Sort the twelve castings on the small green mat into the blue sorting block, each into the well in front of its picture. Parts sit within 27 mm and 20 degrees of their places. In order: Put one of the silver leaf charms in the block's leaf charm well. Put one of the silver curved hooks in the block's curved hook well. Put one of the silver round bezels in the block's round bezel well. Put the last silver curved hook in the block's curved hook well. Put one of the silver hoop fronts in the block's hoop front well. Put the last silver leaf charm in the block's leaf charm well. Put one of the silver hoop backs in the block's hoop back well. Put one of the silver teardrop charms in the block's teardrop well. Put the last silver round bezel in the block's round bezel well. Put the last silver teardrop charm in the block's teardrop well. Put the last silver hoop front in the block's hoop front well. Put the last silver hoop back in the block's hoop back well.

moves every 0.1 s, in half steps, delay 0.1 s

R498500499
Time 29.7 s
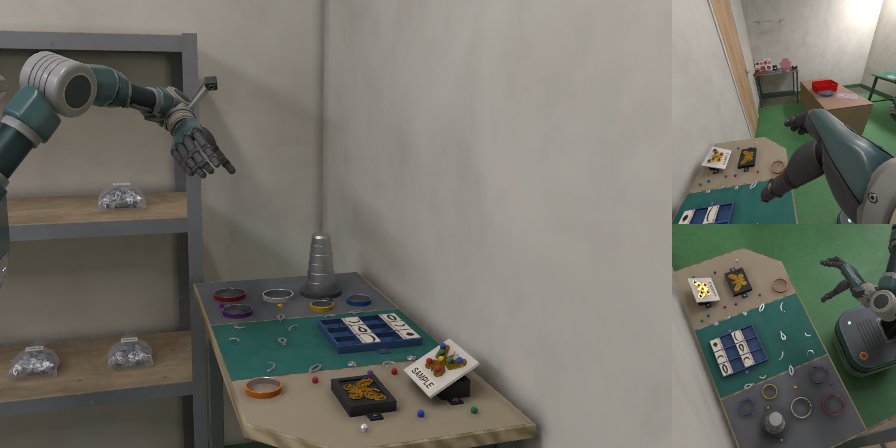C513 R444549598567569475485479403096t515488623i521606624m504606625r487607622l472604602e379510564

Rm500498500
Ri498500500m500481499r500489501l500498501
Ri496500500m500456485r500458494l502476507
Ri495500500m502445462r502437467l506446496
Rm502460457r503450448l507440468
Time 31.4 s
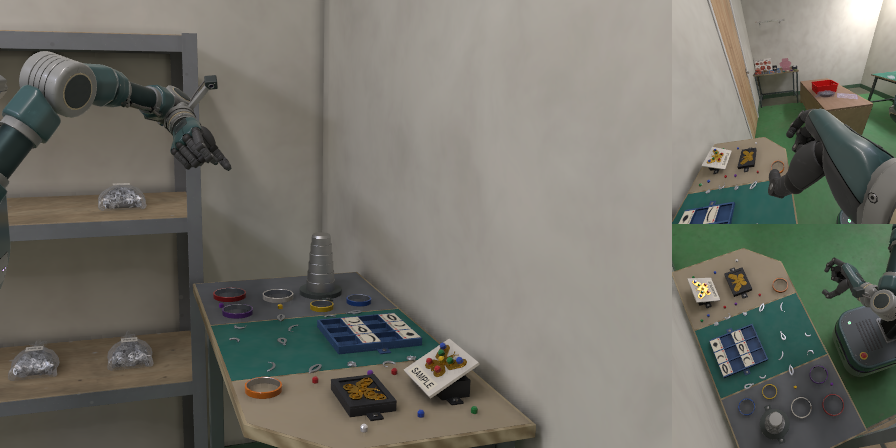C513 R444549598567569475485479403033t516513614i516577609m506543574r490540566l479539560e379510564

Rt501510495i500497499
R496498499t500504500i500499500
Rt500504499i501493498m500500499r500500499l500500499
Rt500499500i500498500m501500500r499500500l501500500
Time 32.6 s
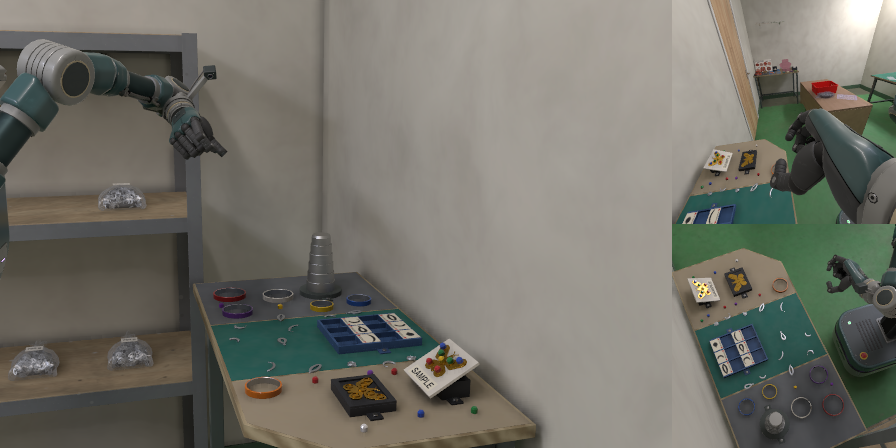C513 R444543598567569475485479403018t517524606i517570607m506543574r491540566l479539560e378505564

hold
hold
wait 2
B501500501
B506500507
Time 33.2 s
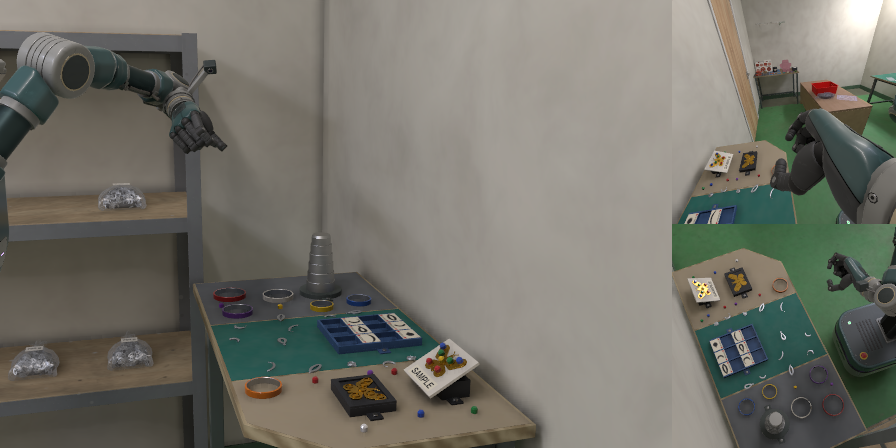C513 R444541598567569475485479403018t516524607i517570607m507543574r491540566l479539560e378502564

B516500518
B528500532
B538501543
R506504502 B546502551
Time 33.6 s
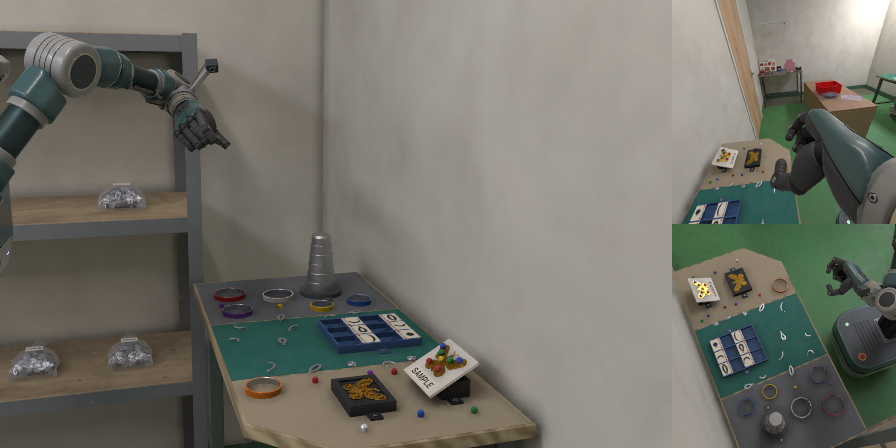C513 R446540604569569478489479403018t516524607i517570607m507543574r491540566l479539560e383502567

B549502555
B549502556
B546502553
B540501546
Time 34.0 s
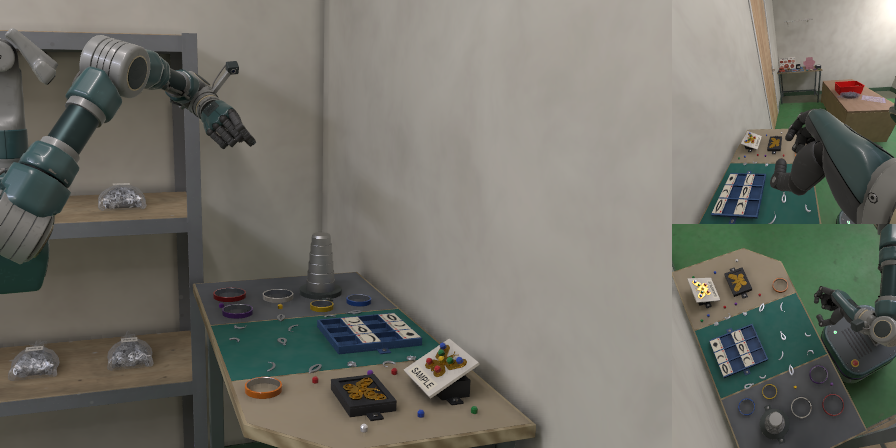C513 R458541629571570488504479402018t517524607i517570607m507543574r491540566l479539560e400502583

B531501536
B520500523
B508500510
hold
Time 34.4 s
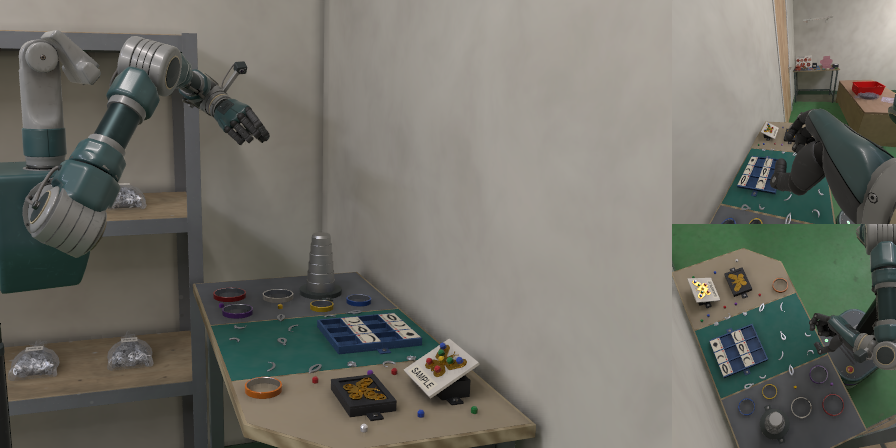C513 R463541648572569496515479403018t517524607i517570607m507543574r491540566l479539560e410501595

hold
hold
hold
hold
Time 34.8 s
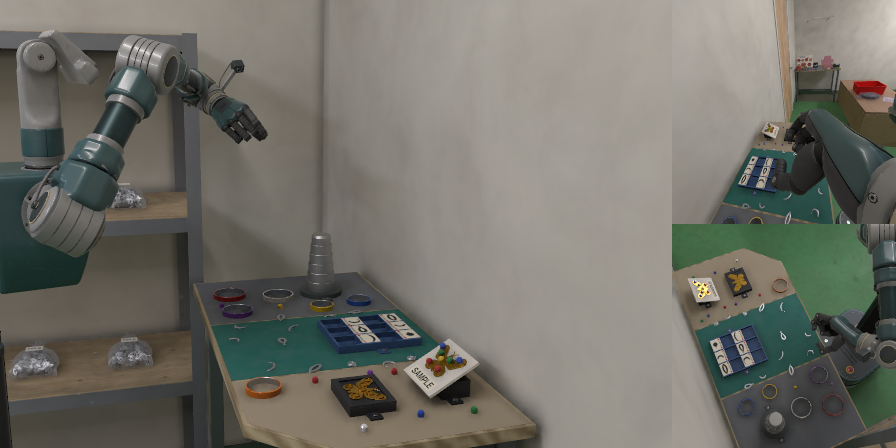C513 R462540647572569496515479403018t517524607i517570607m507543574r491540566l479539560e410501595

hold
hold
hold
R499500498
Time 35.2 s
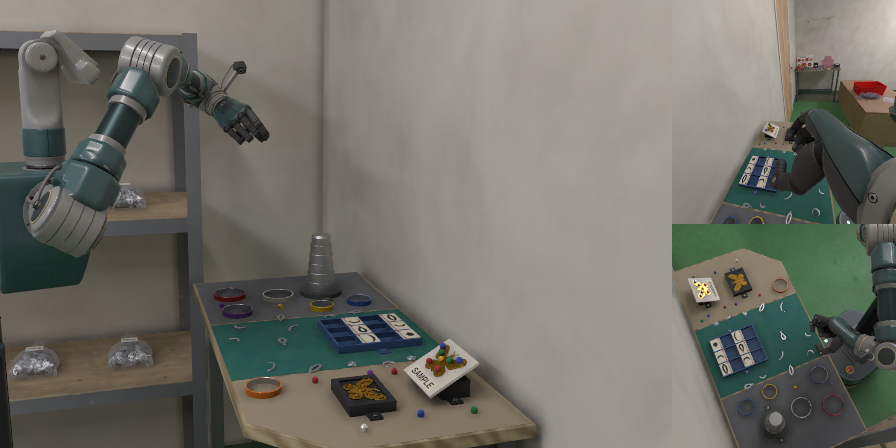C513 R462541648572569496515479403018t517524607i517570607m507543574r491540566l479539560e410502595

R500506500504500501500
R504514501507500504500
R505524503512498509500
R509534506517498513500
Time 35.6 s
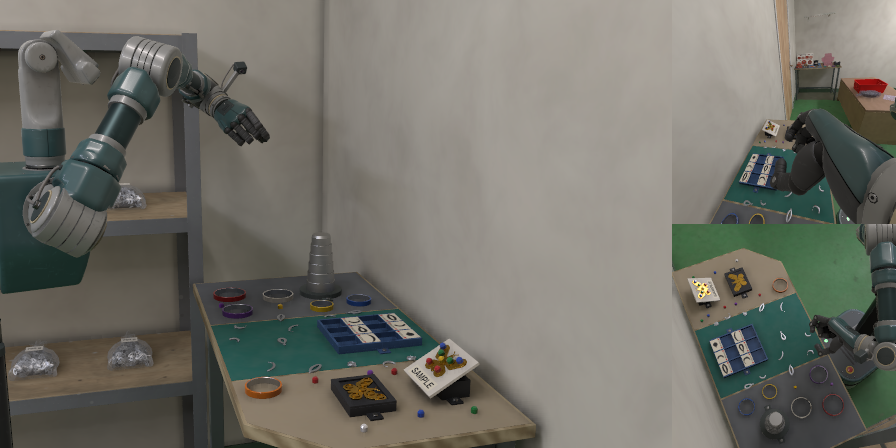C513 R463542648571570498515481403018t517524607i517570607m507543574r491540566l479539560e411502595

R508544508524500517500e528504489
R508554510530502520500e530504487
R503562513535504524500e538506481
R500568516540508527500e547508477
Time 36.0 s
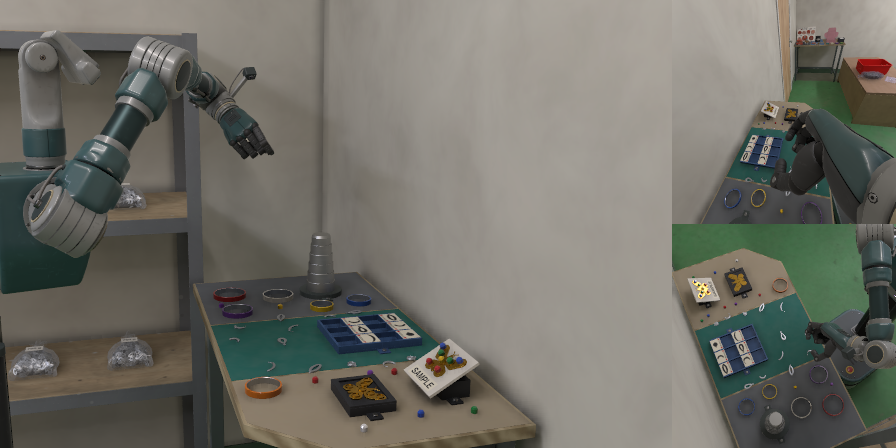C513 R464550650564576508517496402018t516524607i517570607m507543574r491540566l479539560e417502592

R493574519546512531500e555512473
R486576521552518537500e560514468
R477574525555526544500e563518465
R470568527557534548500e566522462
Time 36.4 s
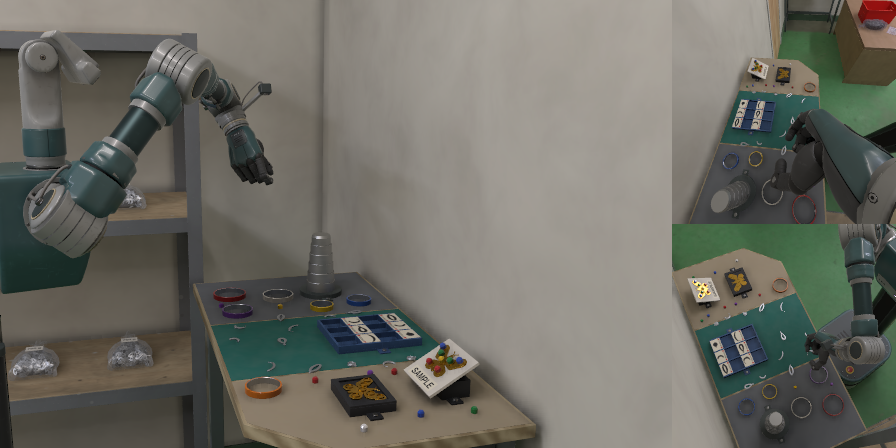C513 R463567655548583530505532405018t517524607i517570607m507543574r491540566l479539560e427504587

R463562531558544553500e572530457
R458552534559552559500e573536451
R455538536557562567500
R458522534553572572500
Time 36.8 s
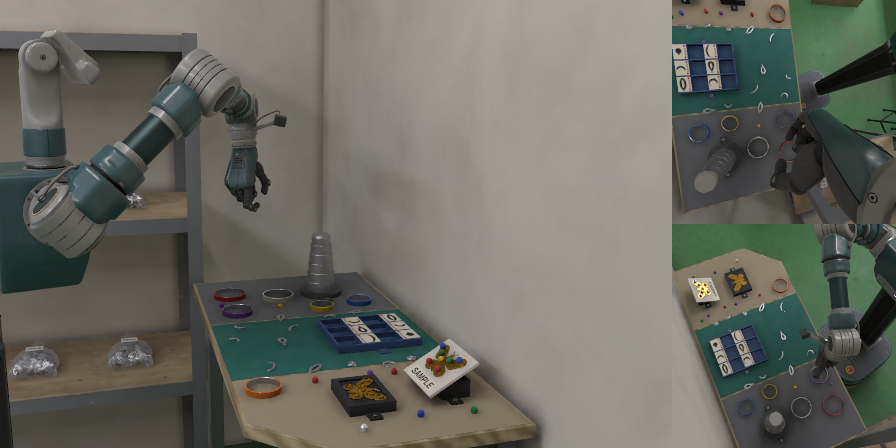C513 R456580663530580552462561430018t517524607i517570607m507543574r491540566l479539560e440509579

R466504534549580579500
R477488533543584586500
R490476528537588593500
R504470524534588598500
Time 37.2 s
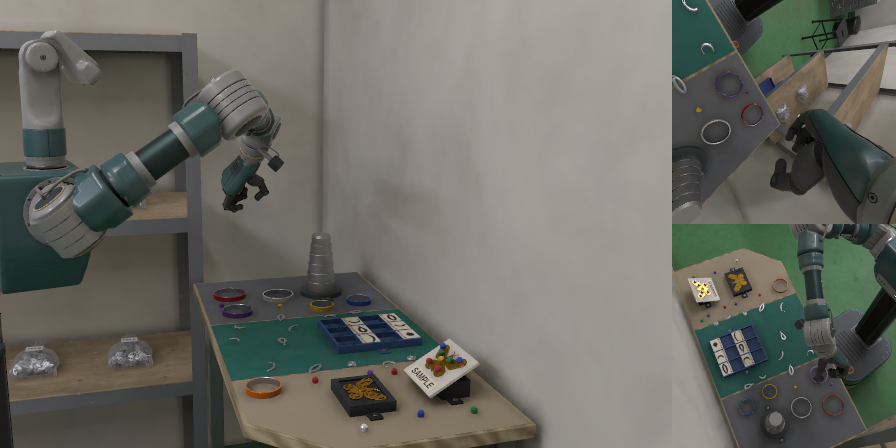C513 R449582670522573565409539487018t517524607i517570607m507543574r491540566l479539560e454519566

R515468521530584597500
R520474518527574592500
R518480517528566582500
R518492511526560573500
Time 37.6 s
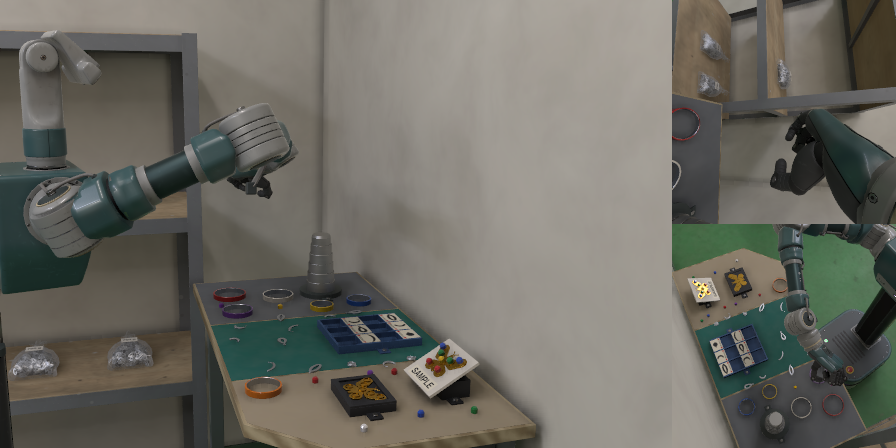C513 R451576674514572568410480540018t517524607i517570607m507543574r491540566l479539560e465532553

R523498500522558566500
R532508488518558563500
R539516477515558562500
R547528463509560560500e509592453
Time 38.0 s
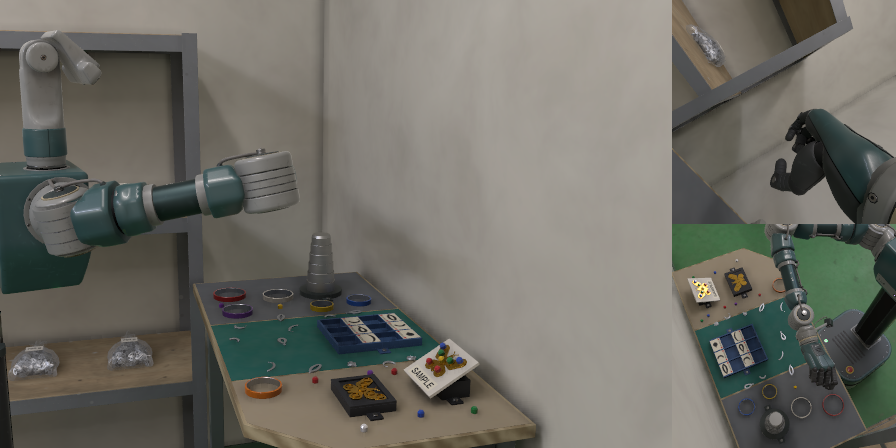C513 R457575675510565575463433564018t517524607i517570607m507543574r491540566l479539560e471550544

R552536452503560557500e502580453
R556544438501560552500e495578449
R561554427499562549500e491576450
R564558416498564547500e485572446
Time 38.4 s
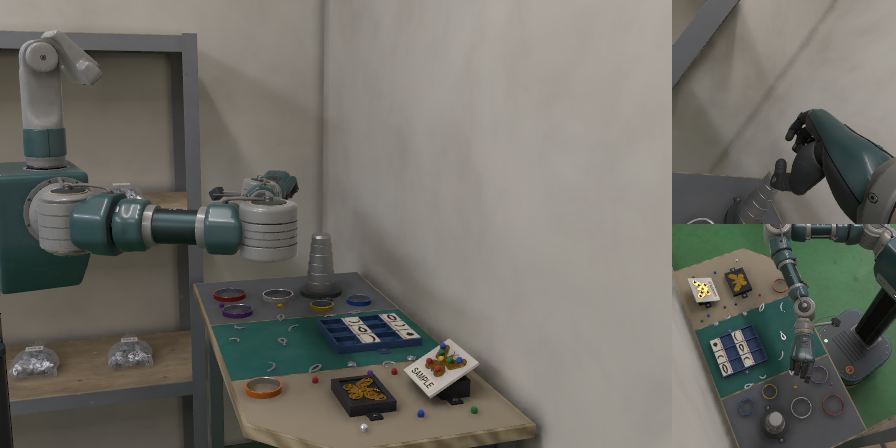C513 R468583666514568572521427565018t517524607i517570607m507543574r491540566l479539560e471568534

R562562407495562542500e482562450
R560560398494562538500e479554449
R556562391493562533500e476548450
R547562384492562531500e474544450
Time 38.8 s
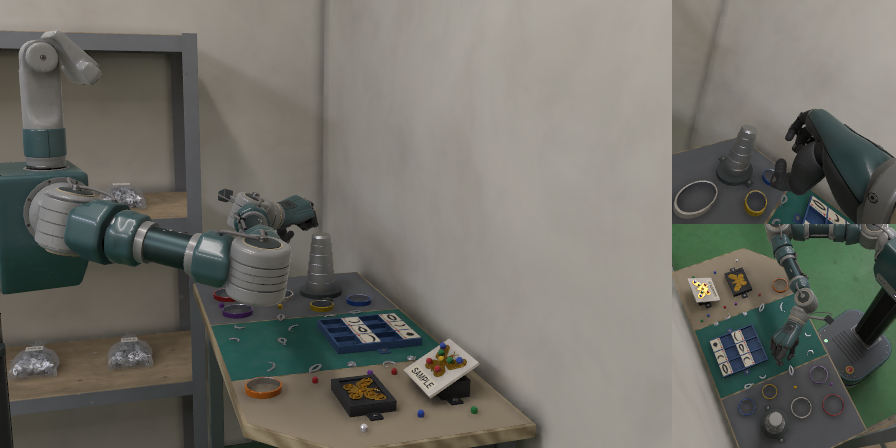C513 R481595646521575563567442547018t517524607i517570607m507543574r491540566l479539560e468581523

R538560380490560528500e472538449
R529556377489558526500e472530451
R520550377488556522500e472526451
R513544381489552518500e473518455
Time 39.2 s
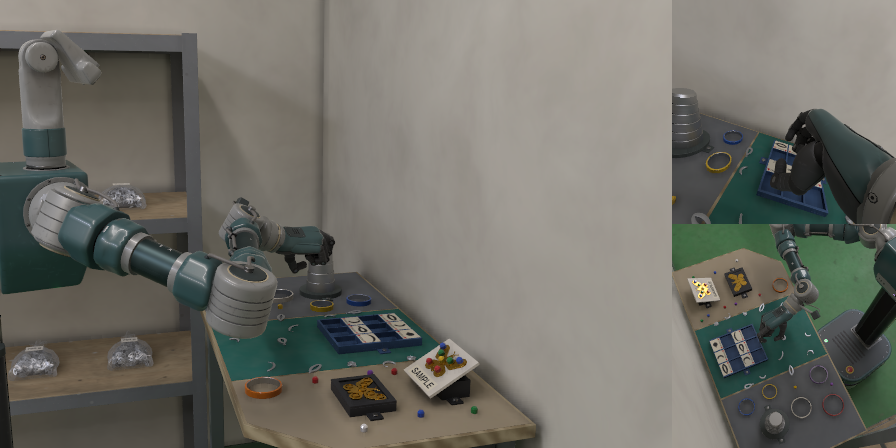C513 R489607624527583549589459519018t517524607i517570607m507543574r491540566l479539560e462589512

R506540386488550515500e474514458
R498532392488546513500e475508460
R493526401489542511500e478506467
R490520413489536510500e479504470
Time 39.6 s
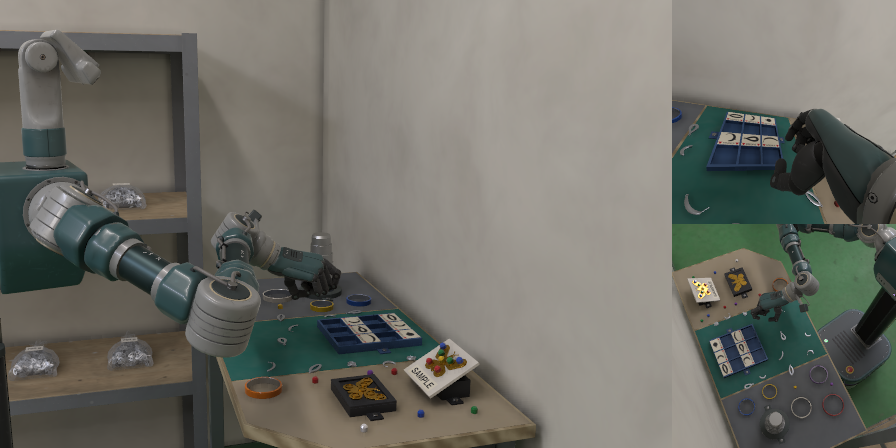C513 R492617596531590530595472485018t517524607i517570607m507543574r491540566l479539560e457592503

R488514422488532507500e482502474
R487510432488528505500e485500479
R486508443491524504500e486500482
R487506455493520502500e490500485
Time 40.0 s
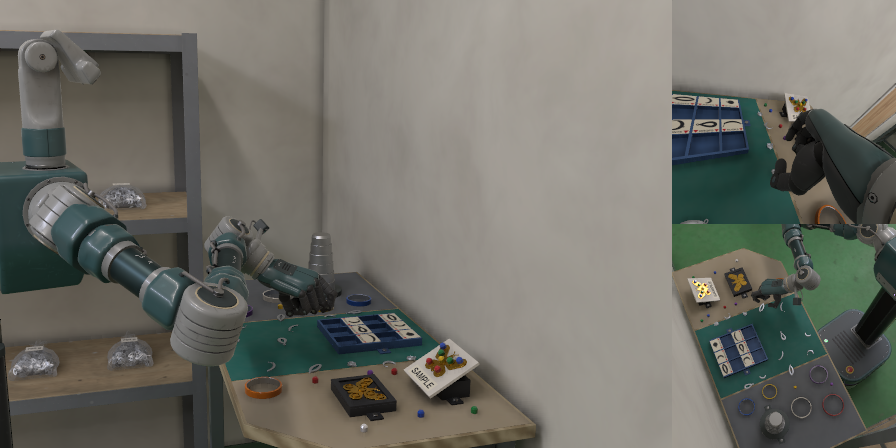C513 R490620578531594516590476465018t517524607i517570607m507543574r491540566l479539560e453593498

R489502464495514503500e489500487
R492500477496510501500e494498490
R495500488e495498495
R497500497498502499500
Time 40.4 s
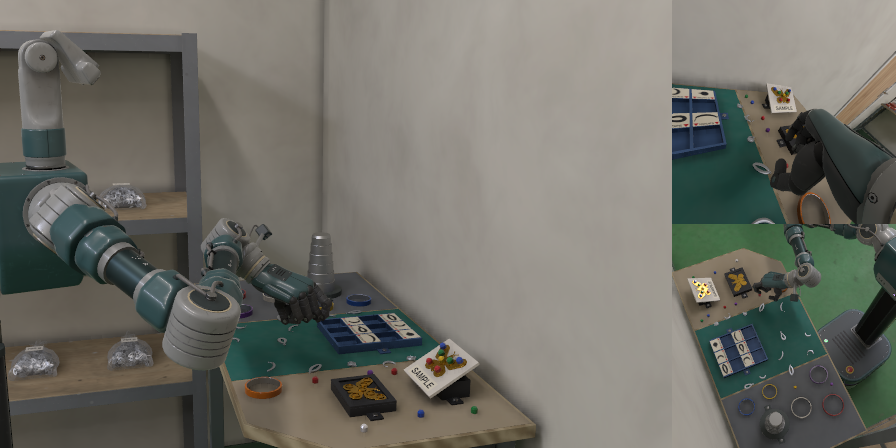C513 R488621570531595509586476456018t517524607i517570607m507543574r491540566l479539560e451593495

hold
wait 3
R497498503
hold
hold
